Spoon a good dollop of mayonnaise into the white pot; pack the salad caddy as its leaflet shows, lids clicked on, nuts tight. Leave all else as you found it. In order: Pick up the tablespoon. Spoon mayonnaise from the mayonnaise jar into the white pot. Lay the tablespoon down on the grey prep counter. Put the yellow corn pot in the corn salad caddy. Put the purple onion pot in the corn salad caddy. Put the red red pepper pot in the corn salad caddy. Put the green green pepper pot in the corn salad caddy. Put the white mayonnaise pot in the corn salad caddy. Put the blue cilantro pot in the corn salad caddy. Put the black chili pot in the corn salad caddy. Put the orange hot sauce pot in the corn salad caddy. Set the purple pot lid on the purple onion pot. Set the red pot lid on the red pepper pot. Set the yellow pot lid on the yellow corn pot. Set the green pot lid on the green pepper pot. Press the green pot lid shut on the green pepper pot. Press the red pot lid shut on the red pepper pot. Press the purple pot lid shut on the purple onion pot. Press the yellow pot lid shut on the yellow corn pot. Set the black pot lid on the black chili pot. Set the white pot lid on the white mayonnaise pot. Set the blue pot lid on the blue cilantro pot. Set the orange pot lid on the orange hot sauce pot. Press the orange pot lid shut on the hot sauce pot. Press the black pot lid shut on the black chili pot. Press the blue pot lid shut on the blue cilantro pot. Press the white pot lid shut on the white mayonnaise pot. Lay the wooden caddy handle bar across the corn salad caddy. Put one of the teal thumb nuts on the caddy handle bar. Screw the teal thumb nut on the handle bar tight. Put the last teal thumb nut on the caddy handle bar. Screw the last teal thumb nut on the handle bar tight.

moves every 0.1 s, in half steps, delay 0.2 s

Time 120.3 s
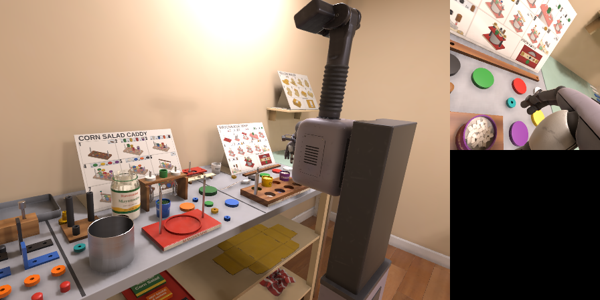C513 R590575568499600499491501600068t513499605i520579606m505580605r491534555e663529511

R588474522502452498500
R586476522502452498500
R588478522502452500500
R586480524502452500500
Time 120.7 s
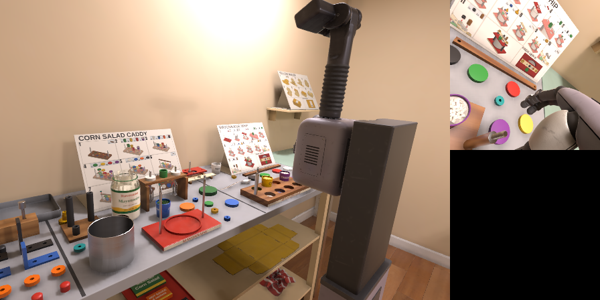C513 R604570571500600499465501594068t513499605i520579605m505580605r491534555e669528498

R586498522502454500500
R582526522502454500500
R568562516502462498500
R546592512500474498500
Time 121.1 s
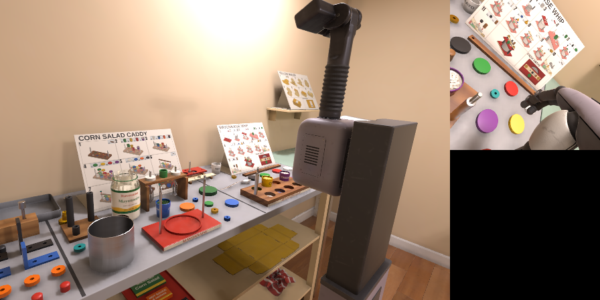C513 R618568575500600499443500582068t513499605i520579606m505580605r491534555e671529493

R524602506500486498500
R510592502
R502566498
hold
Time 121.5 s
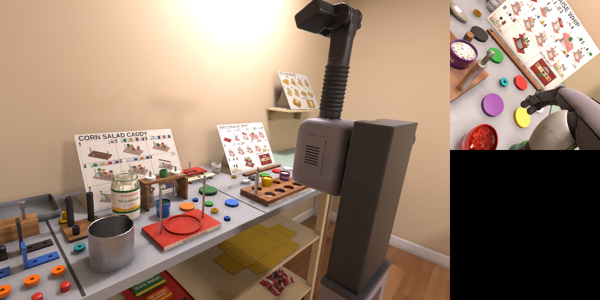C513 R626583577500600499431501573068t513499605i520579605m505580605r491534555e671532493

R498514498
hold
hold
hold
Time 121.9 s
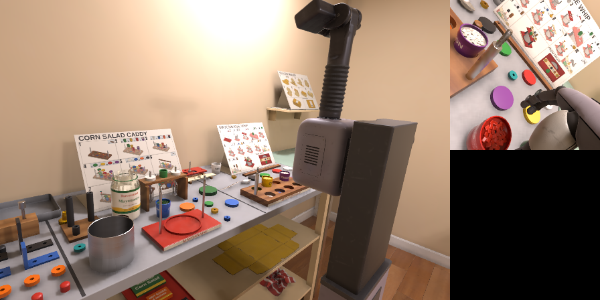C513 R626588576500600499431501572068t513499605i520579606m505580605r491534555e671532493

R498518498
R498538498
R498554498502498500500
R498558498
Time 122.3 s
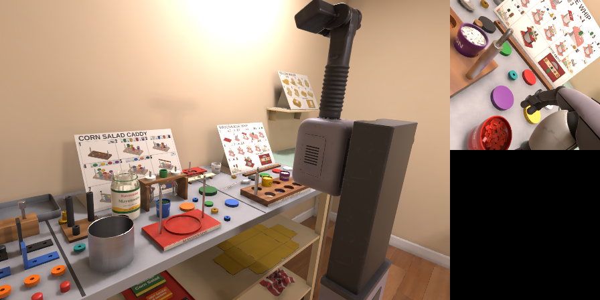C513 R626589576500600499431501572068t513499605i520579606m505580605r491534555e671532494

R498556498
R498548500500500500500
R498532500
hold
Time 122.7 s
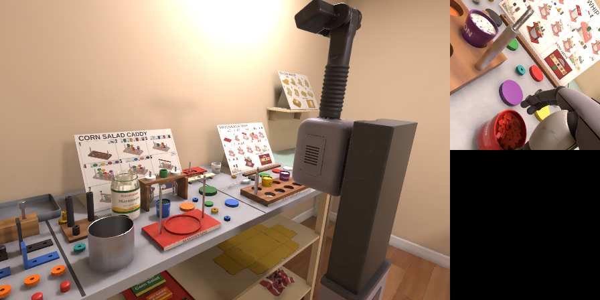C513 R626598576500600500430500572068t513499605i520579605m505580605r491534555e670533495

hold
hold
R498500498
hold
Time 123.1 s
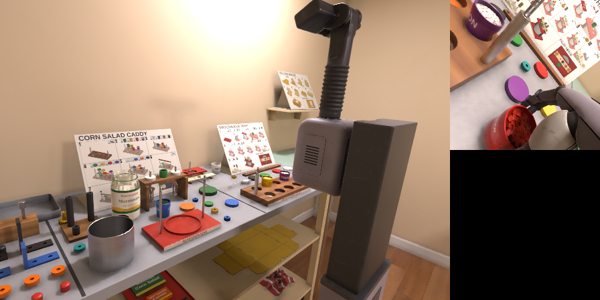C513 R626602576500600500431500572068t513499605i520579606m505580605r491534555e670534496

Rt500504500i500496500m500495500
hold
Rt500504500i500496500m500495500
Rt500504500i500496500m500495500
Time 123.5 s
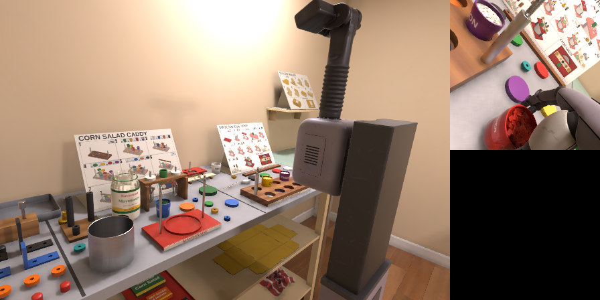C513 R626602576500600500431500572064t513501605i520577606m505578605r491534555e670534496

Rt500504500i500496500m500495500
Rt500504500i500496500m500495500
Rt500504500i500495500m500495500
Rt500504500i500495500m500495500
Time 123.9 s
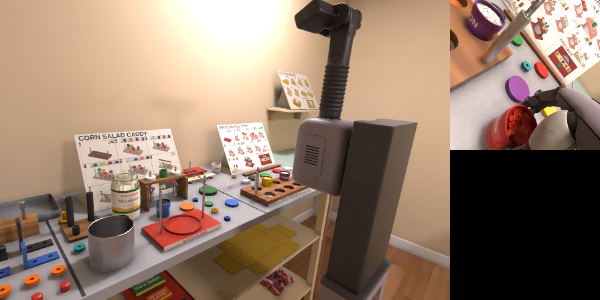C513 R626602576500600500431500572054t513505605i520572605m505571605r491534555e670534496

Rt500499500i500495500m501500500
Rt500502500i500499500m500499500
Rt500509499i499498499m500497499r500500499
Rt500515499i499496500m500493499r500500497
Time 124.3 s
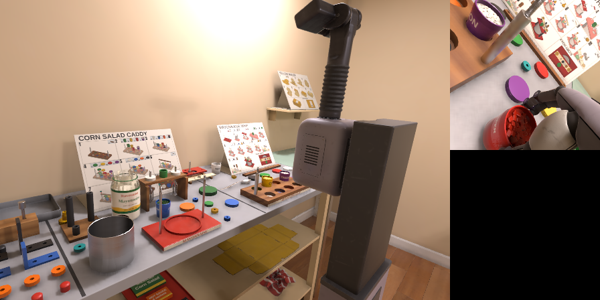C513 R626602576500600500431500572050t513506605i520568606m505569605r491534555e670534496

R498486498t501515499i499494500
R496462498t501515498i499491499m500491498
R486444478500494500500r500500498
R468436448500486500500r500500498
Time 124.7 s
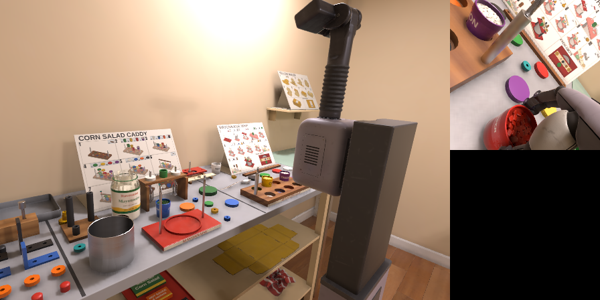C513 R626601576500600500431500572047t513509605i520569606m505569605r491534552e670533495

R450446414500476500500r500500498
R438462392500470500500
R430478382500464500500t500516499i500493500r500501498
R424486380500462500500
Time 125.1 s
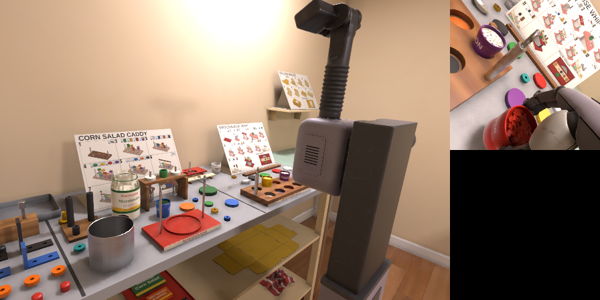C513 R621592568500600500425500566047t513508604i520567605m505567605r491534550e672531488

R418488386500458500500e506498466
R410488396498456500500i499493499r500501498e502502486
R406488414498452500500
R402488436498452500500
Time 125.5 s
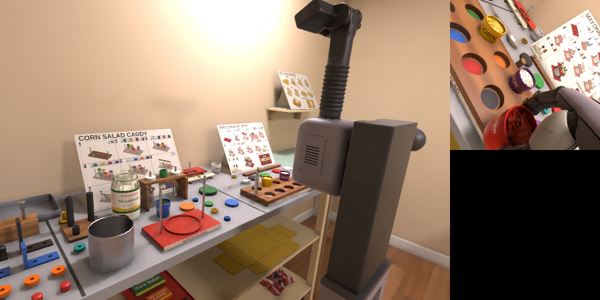C513 R609590549500600501413500549047t513508605i521568606m505568605r491535549e673530481

R402488460500450500500
R404488478500452500500
R414488490500456500500
R430490498498466500500
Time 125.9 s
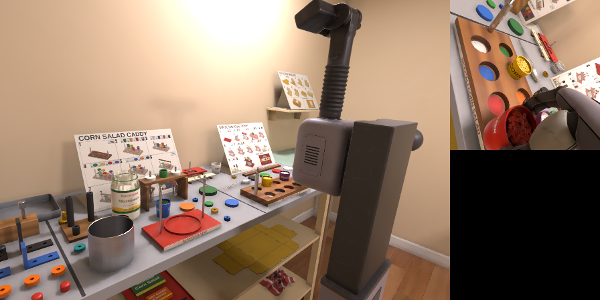C513 R594588539501600500403501524047t513508605i520567605m505568605r491536547e671531491

R450492500500476500500
hold
hold
hold
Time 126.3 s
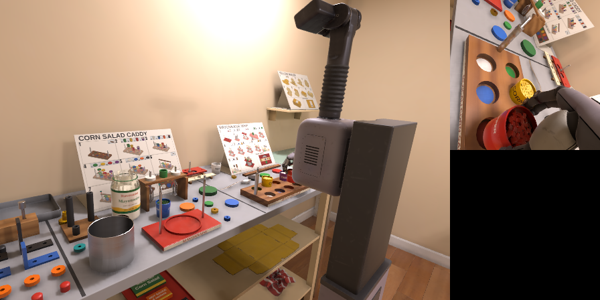C513 R583586539501600500400501504047t513508605i520567605m505568605r491536547e668532501

hold
R496516500t502516498r500501500
R496532500498500498500
R496548500
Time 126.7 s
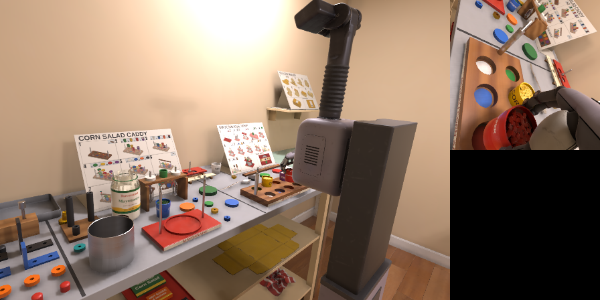C513 R582587539500600500400500504047t513508605i520567605m505568605r491536547e667532502

R498554500
R498550500
R500542498
R498526498
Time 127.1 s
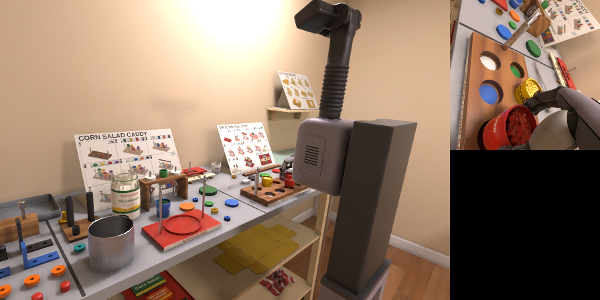C513 R582594539501600499400501504047t514508604i520568605m505568605r491537547e666532504

R498514498
hold
hold
hold
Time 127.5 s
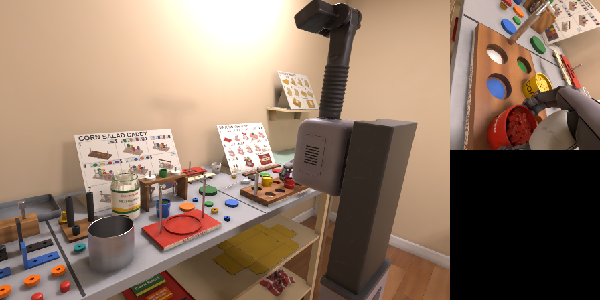C513 R582598539501600499400501503047t514508604i520568605m505568605r491537547e666532505

Rt500508500i499496500m500496500
Rt500499500i500499500m500499500
Rt500499500i500502500m500501500
Rt500498500i500503500m500503500
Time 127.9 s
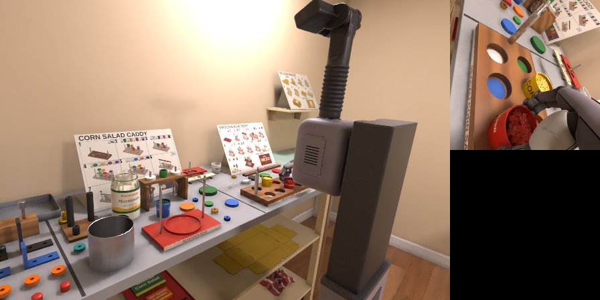C513 R582598539501600499400501504048t513507605i520568605m505568605r491537547e666532505

Rt500497500i500504500m500504500
Rt500493500i500508500m500509500r500499502
Ri500509500m500509500r500499504
Rt499496500r500499504
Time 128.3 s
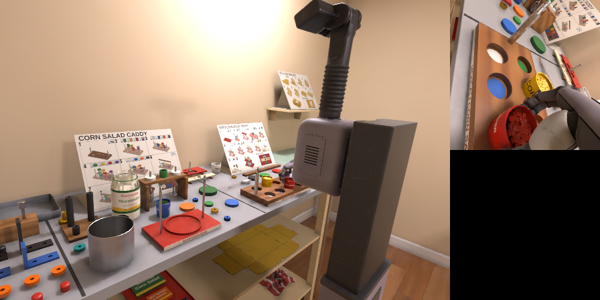C513 R582598539501600499400501504055t513504604i520572605m505571605r491537547e666532505

Rr500499505
Rr500499504
R498486500r500499504
R498460500r500499502
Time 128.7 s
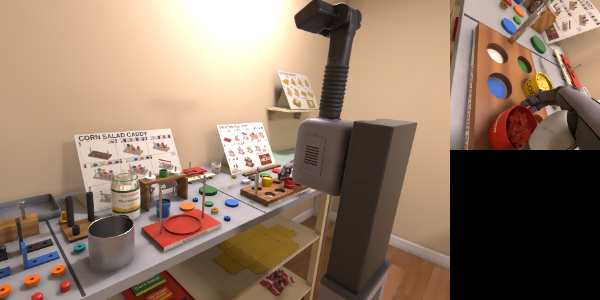C513 R582598539501600499400501504068t513499605i520579605m505579605r492535553e666532505

R500426502
R502394506
R512384524
R530392554500504500500
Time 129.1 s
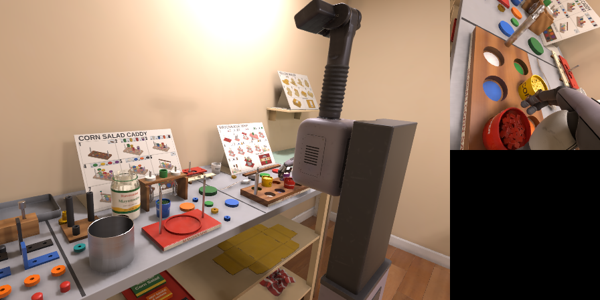C513 R582591539501600499400501504068t513499605i520580605m505579605r492534555e667532503

R546422584500506500500
R558458606500508500500
R564488618500508500500
R568506624500508500500
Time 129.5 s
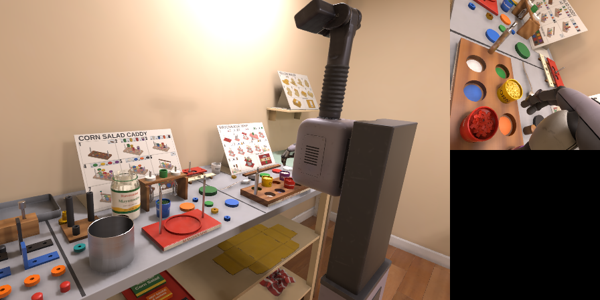C513 R589575550501600499400501506068t513499605i520580605m505579605r492534555e667533503

R572516626502510500500
R574520624502510500500
R578522620502512500500
R586524614502512500500
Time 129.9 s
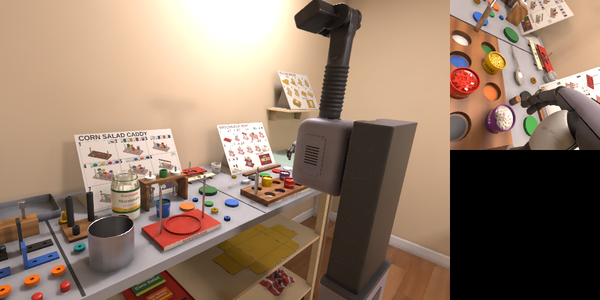C513 R599576568501600499401501510068t513499605i520580605m505579605r492534555e664533509

R594526608502512500500
R602530600502514500500
R608532590502516498500
R612532582502516498500
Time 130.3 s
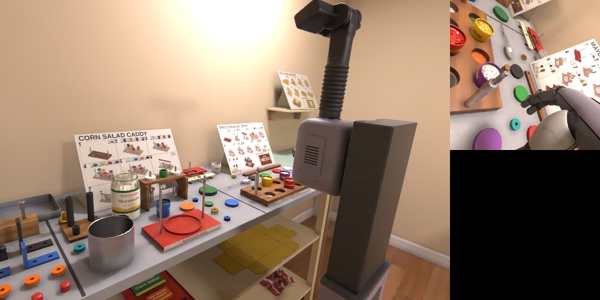C513 R615581589500600499402500517068t513499605i520580605m505579605r492534555e658533517

R604530568502516498500
R588526552502512500500
R562516534502510498500
R534508518
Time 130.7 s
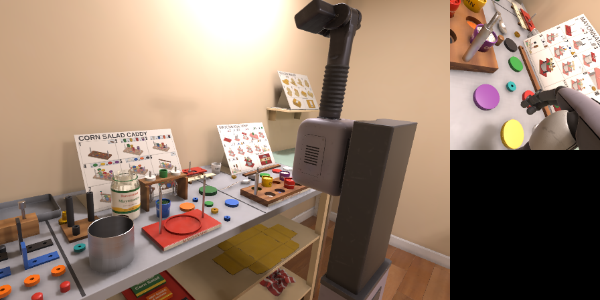C513 R630586599500600499403500525068t513499605i520580605m505579605r492534555e651532525

hold
hold
R500498498
hold
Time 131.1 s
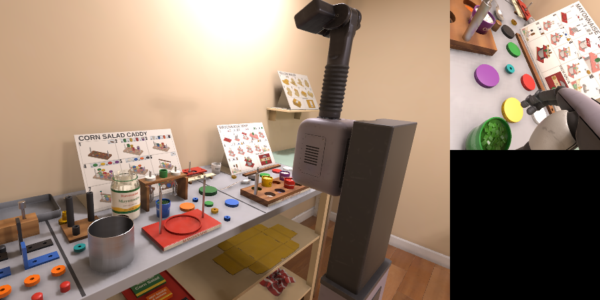C513 R636588603500600500404500528068t513499605i520580605m505579605r492534555e648532527

R500500498
R500516498
R502536496
R502550496
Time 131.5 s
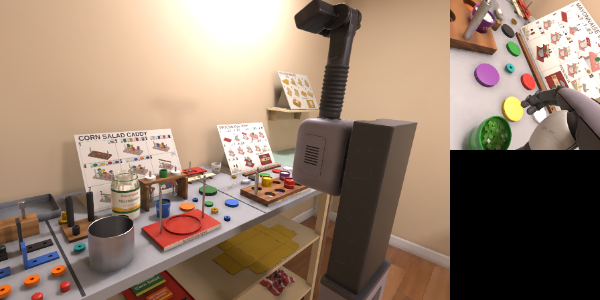C513 R637588603501600500404501528068t513499605i520580605m505579605r492534555e647532528

R500556496
R498554496
R498548498
R498532498
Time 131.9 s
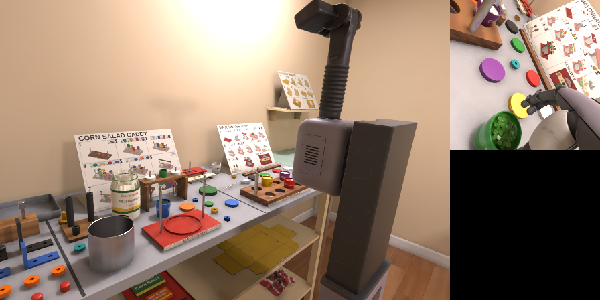C513 R637596603500600500404500528068t513499605i520580605m505579605r492534555e645534529

hold
hold
hold
hold
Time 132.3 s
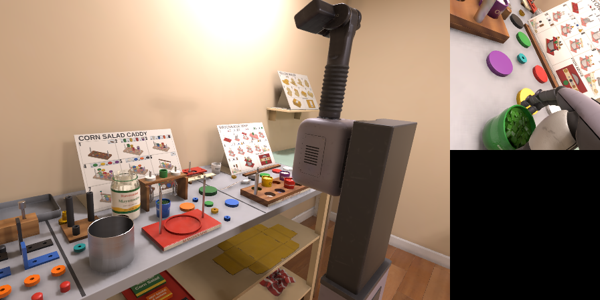C513 R637601603501600500404501528068t513499605i520580605m505579605r492534555e643536531

hold
hold
R498498496
R498498496500500502500
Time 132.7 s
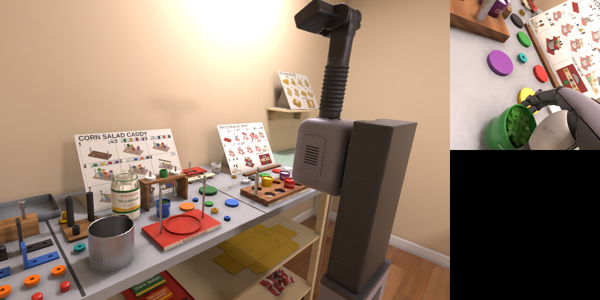C513 R637601603501600500404501528068t513499605i520580605m505579605r492534555e643536531

hold
R498496496
hold
hold
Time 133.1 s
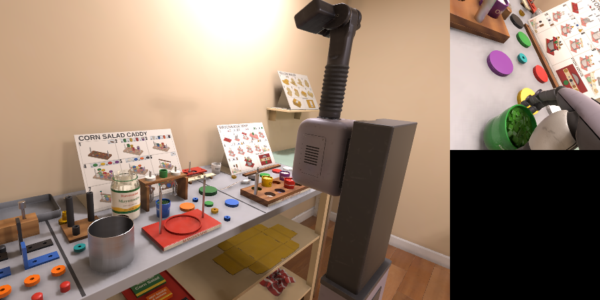C513 R637601603500600500404500528068t513499605i520580605m505579605r492534555e643536531

hold
Rt500504500i500496500m500496500
Rt500505500i500495500m500495500
Rt500505500m500495500
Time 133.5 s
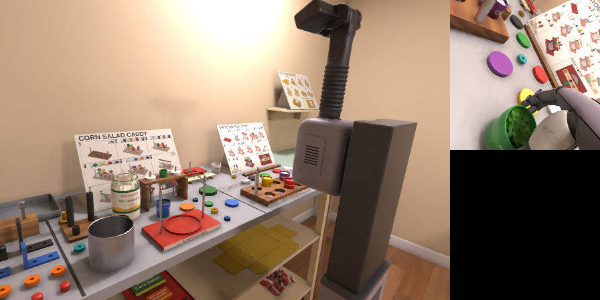C513 R637601603500600500404500528068t513499605i520579605m505579605r492534555e643536530

Rt500505500i500495500m500495500
Rt500505500i500495500m500495500
Rt500505500i500495500m500495500
Rt500504500i500495500m500495500
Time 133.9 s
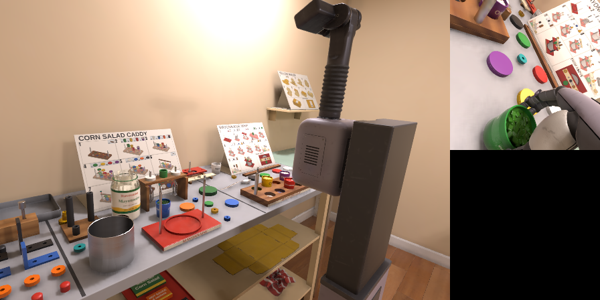C513 R637601603500600500404500528055t513505605i520573605m505573605r492534555e643536530

Rt500499500i500495500m500499500
Rt500502500i500499500m500499500
Rt500509500i499498500m500497500r500500499
Rt501516499i499496500m500494499r500500497
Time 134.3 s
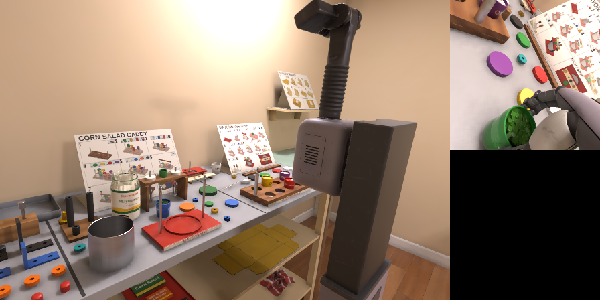C513 R637601603500600500404500528050t513506605i520569605m505570605r492534555e643536530

Rt501516499i499494500m500493499
R498494498t501515498i499492499m500492498
R496472496r500500498
R488448494r500500498
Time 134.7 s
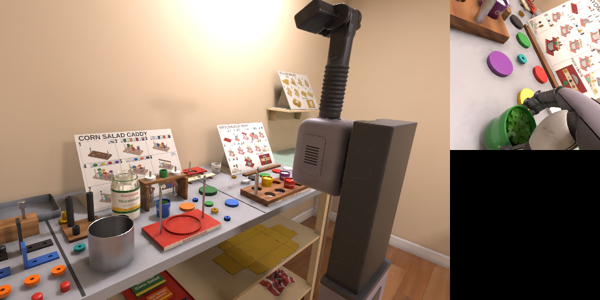C513 R637601603500600500404500528048t513509605i520569606m505569605r492534553e643536530

R458432480500498500500r500500498
R424430466500494500500
R392438454502492500500r500501498
R374450446502490498500
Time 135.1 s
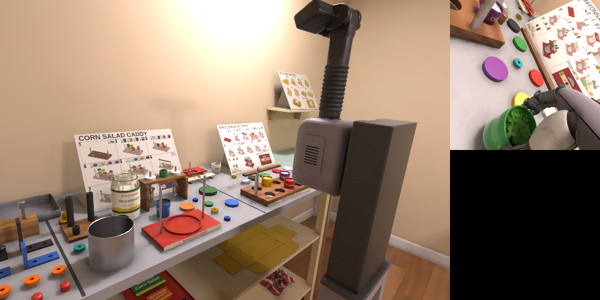C513 R634594601500600499404500527047t513509604i520569605m505569605r492534550e650533525

R364460442502490500500
R362466440500490500500m500493499r500501498
R364470434500490500500
R366470430500490500500
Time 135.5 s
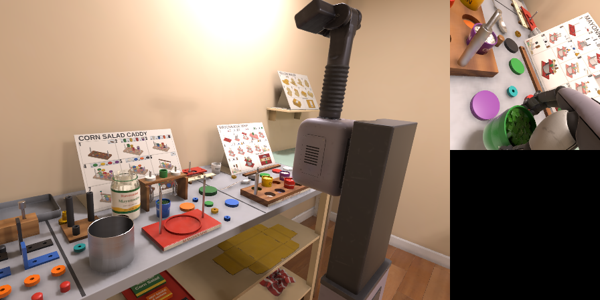C513 R614587593501600500403500522047t513509604i520569605m505569605r492535549e656533520

R372470422500490500500
R376470416500490502500
R382472408498492502500
R386474402498492500500
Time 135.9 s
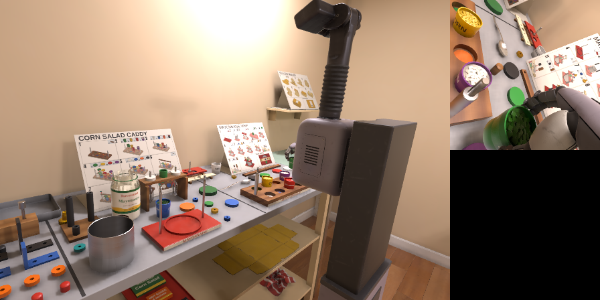C513 R591582581501600501401501516047t513509604i520569605m505569605r492536547e656533519

R392474396500492500500
R396474392500492500500
R400476386500492502500
R404476384500492500500
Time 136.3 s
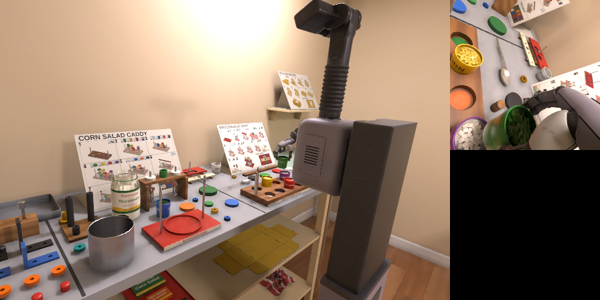C513 R575578567501600500401501513047t513509604i520569605m505569605r492536547e655532520

R406478382500492500500t499515499i500493500r500501500
R406478382498492500500
R406480382498492500500
R408490386498492500500
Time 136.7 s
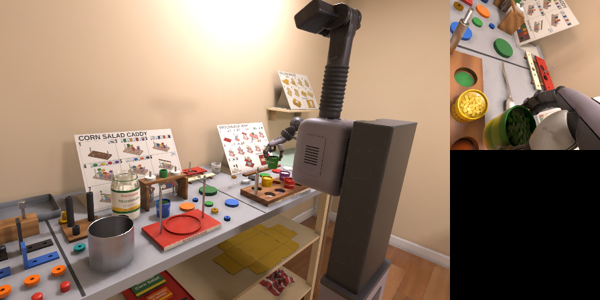C513 R559575549501600501400501508047t512509605i520569605m505569605r492536547e651531525

R422524402
R438560422500496502500t502515498i499493499
R462580450
R482576472500498502500
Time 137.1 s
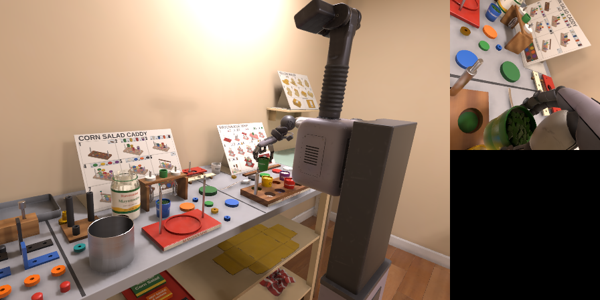C513 R545575532501600500400501505047t511509605i521569606m505569605r491536547e641528532

R494552488500498500500
hold
hold
hold
